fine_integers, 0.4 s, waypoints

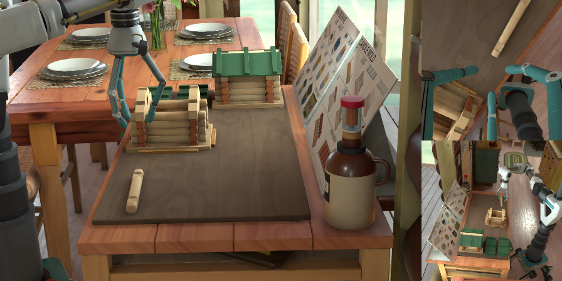R 269 -431 142, 0 1 -100, -92 39 0, 53, tips 0 -33 200, 29 17 200, -28 17 200. Base. Camera -116 -1828 620, 35 87 -35, 92 -39 -4
26948,-43098,14199,-17319,26171,63,5280,0,-3255,19962,2863,1670,19981,-2809,1674,19988,0,0,0

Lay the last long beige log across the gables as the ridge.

22693,-53148,6496,-17544,26066,-51,5258,0,-3308,20014,2901,1682,19974,-2850,1648,19981,-6,-3,-1
